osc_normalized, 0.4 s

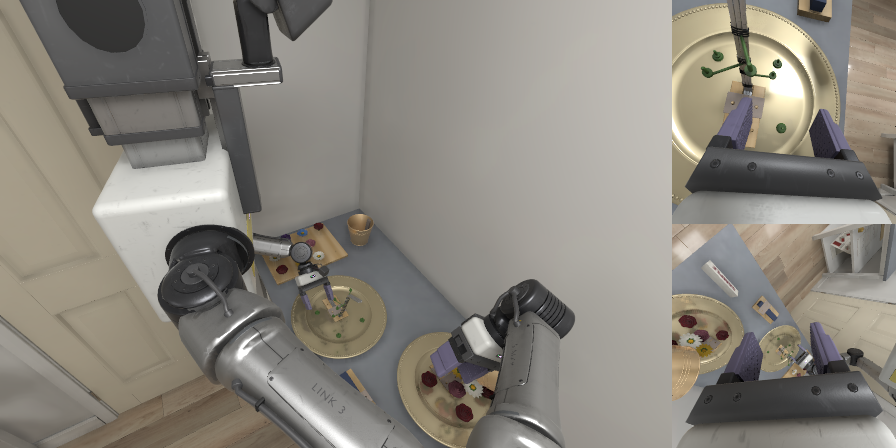R 413 -332 409, -58 2 -82, -81 11 58, 60. L 245 101 71, 18 -72 -67, -96 -28 4, 72. Base. Camera 151 -542 975, 17 73 -66, 97 -23 0

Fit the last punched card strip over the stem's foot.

[0.000, 0.000, 0.000, 0.000, 0.000, 0.000, -0.28, -0.237, -0.468, 0.071, 0.044, 0.079, 0.050, -0.52, 0.000, 0.000, 0.000]
